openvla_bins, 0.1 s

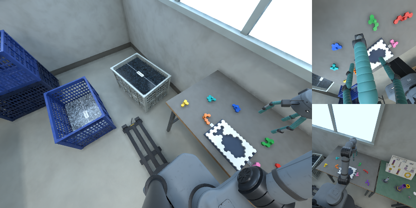R 598 87 563, 0 51 86, 58 70 -41, 109. Base. Camera 1504, 0 -51 -86

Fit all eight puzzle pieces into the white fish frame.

139 142 132 129 129 130 147 128 128 128
